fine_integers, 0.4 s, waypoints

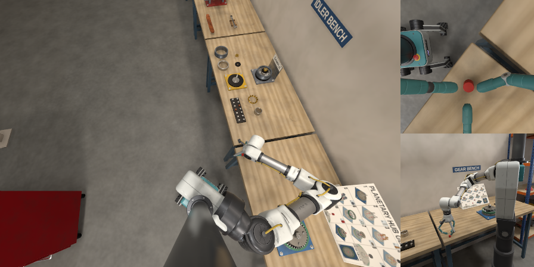R 419 -70 11, -1 0 -100, 82 -57 0, 32, tips 0 -22 167, 19 11 167, -19 11 167. Base. Camera 23 28 1123, 29 22 -93, 60 -80 0
41905,-6996,1142,-27848,-14506,105,3199,0,-2242,16731,1941,1146,16736,-1918,1123,16696,0,0,0

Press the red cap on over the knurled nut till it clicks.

42024,-6925,425,-27800,-14519,29,3194,0,-2253,16716,1894,1147,16713,-1937,1143,16708,2,44,3
